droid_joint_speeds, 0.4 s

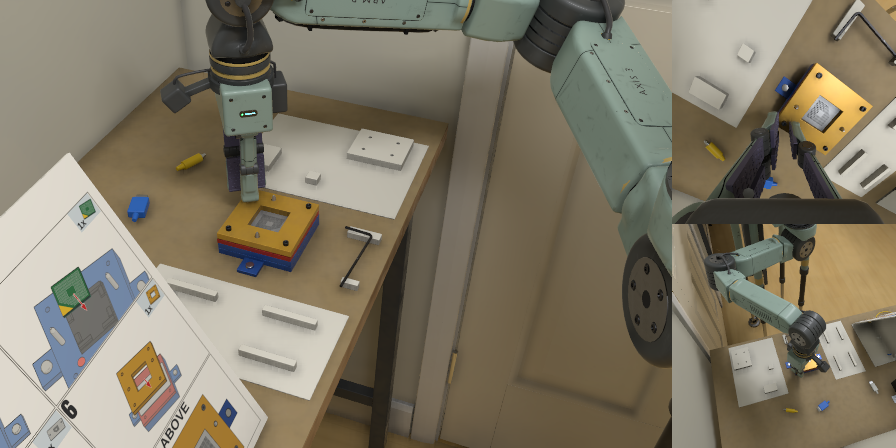R joints 81 101 -80 100 -78 98 1, 658 -248 48, 0 0 -100, -34 94 0, 13. Torso joints 545. Base. Camera 494 461 594, 6 -76 -64, -99 -10 3

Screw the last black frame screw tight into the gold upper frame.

[0.01, 0.00, 0.02, 0.04, 0.01, 0.02, -2.11, 0.90, 0.003, 0.000, 0.000, 0.000]
